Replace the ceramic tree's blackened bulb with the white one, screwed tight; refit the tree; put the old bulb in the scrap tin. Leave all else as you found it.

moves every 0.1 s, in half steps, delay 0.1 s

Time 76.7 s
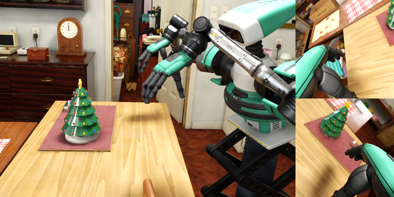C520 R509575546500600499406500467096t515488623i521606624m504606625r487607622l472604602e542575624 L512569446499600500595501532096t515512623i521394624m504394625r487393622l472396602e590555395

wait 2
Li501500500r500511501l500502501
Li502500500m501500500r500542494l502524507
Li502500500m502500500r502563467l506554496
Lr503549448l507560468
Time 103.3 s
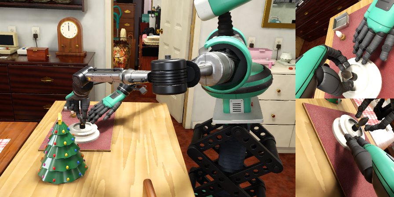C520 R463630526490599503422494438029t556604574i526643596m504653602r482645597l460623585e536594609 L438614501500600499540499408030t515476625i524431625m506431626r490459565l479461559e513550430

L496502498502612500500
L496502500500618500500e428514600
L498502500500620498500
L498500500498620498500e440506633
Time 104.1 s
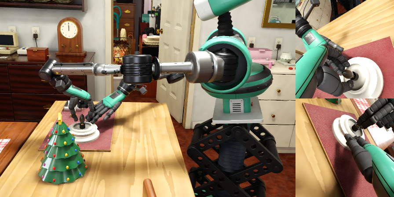C520 R463630526490599502422494438029t556604574i526643596m504653602r482645597l460623585e536595609 L438614501499600502407500464030t515476625i524431625m506431626r490459565l479461559e491556471

hold
L498500498496504500500
hold
hold
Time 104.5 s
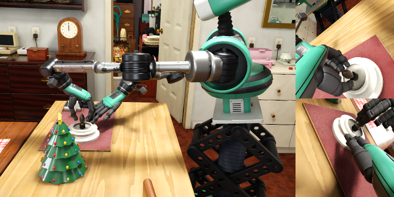C520 R463630526490599502422494438029t556604574i526643596m504653602r482645597l460623585e536595609 L438614501500600500401500485030t515476625i524431625m506431626r490459565l479461559e490556477

L498502498t500498500i500501500m500502500
L498504498500498500500t500494500i500507500m500506500
Li500505500
Rm504481516 L498502498500498500500t500495500i500505500m500506500
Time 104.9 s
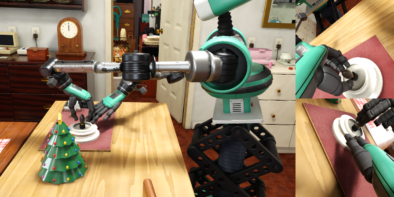C520 R463630526490599502422494438029t556604574i526643596m504653602r482645597l460623585e536595609 L438614501500600500401500484025t515473625i524433625m506434626r490459565l479461559e490556477

Lt500495500i500505500m500505500
L498502498500494500500t500499499i500501500m500502499
L498502500500476500500t502488496i499505498m500506496r500500499l500499499
L498502500500454500500t503478492i498509496m499511494r500500497l501500497e507492458
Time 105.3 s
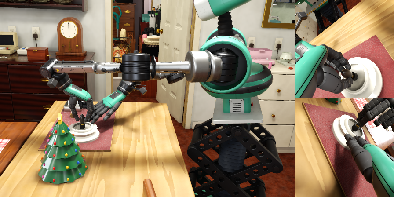C520 R463630526490599502422494438029t556604574i526643596m504653602r482645597l460623585e536595609 L438614500500600500402500482017t514470625i524439626m506438626r490459565l479461559e490556476

L500502498500424500500t503477491i498510496m499512494l501500497
L500500498500400500500t503475490i498511496m499513494r500500497l501500497
L500500500500388500500t503472488i498513495m500514493r500500497l500500497e544490374
L500500500500384500500t504470486i497514494m500516492
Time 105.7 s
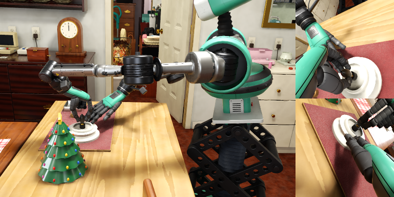C520 R463630526490599502422494438029t556604574i526643596m505653602r482645597l460623585e535595609 L438615500500600499423499436013t515467623i524439625m506439625r490459562l479461556e493555461

L500500500502382500500t504468485i497515494m499517492r500500497l500500498
L500500500502384500500l500499498e572484398
L500500502502392502500r500499497
L500500502502400502500l500499499
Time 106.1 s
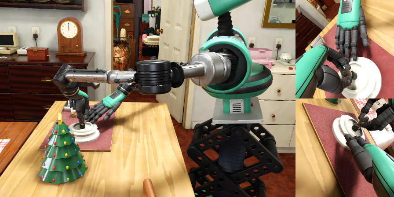C520 R463630526490599502422494438029t556604574i526643596m504653602r482645597l460623585e536595609 L438614500501600498497498400012t515467623i524439624m505439624r490459559l479461553e506553438

L498500504502408502500t504470486m500515493l500499499
L498500504502416500500t503470487i497514495r499499499
L498500504500422500500e517486485
L498500502500424500500t503471487r499499499l500499499
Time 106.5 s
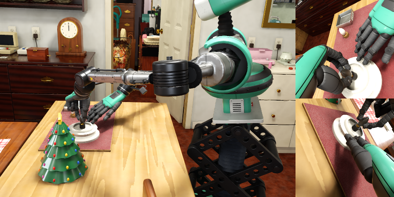C520 R463630526490599503422494438029t556604574i526643596m504653602r482645597l460623585e536594609 L438614500500600500560500420012t515467624i523440625m505439625r490458557l478459552e515550428

Rm504482517 L496500502500422500500t503472488i499513495m500514494r500499499
L496500502498420500500t503473489
L496500502498412500500t503474489i498512495m500513494
L496500502498400500500i498511496
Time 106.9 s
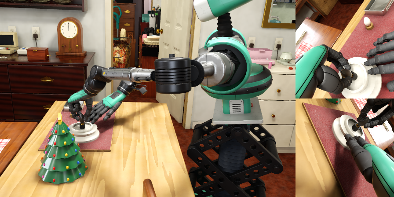C520 R463630526490599502422494438029t556604574i526644596m504654602r482645597l460623585e535595609 L438614501500600500594500465013t515467624i524440625m505439625r490457556l478458551e516548428

Rm504481517 L494500500498390500500t502475490
L494500500496386500500i498511496e435482580
L494500500496384498500
Rm504481516 L494500498496382498500e440494597
